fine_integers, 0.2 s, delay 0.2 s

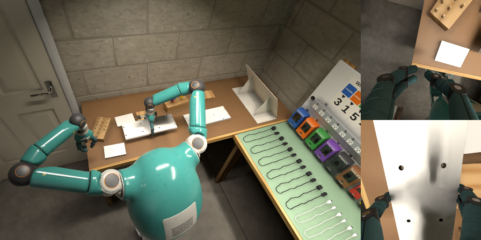R 439 -143 63, -1 0 -100, 99 -16 -1, 125, tips 0 -65 146, 12 76 145, -12 77 145. L 374 263 177, 0 0 -100, 0 -100 0, 13, tips 0 16 145, 12 -15 146, -12 -15 146. Base. Camera -363 252 1234, 50 -40 -77, -50 -85 12
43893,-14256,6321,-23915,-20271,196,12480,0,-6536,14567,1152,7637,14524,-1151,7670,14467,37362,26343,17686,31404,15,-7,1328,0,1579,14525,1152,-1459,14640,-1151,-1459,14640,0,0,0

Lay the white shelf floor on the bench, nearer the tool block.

41178,-14145,2994,-23476,-20624,208,11020,0,-3155,14663,1152,4387,15322,-1152,6271,14966,37327,26343,17699,31407,10,5,1374,0,1603,14532,1152,-1493,14652,-1152,-1493,14652,14,-4,3
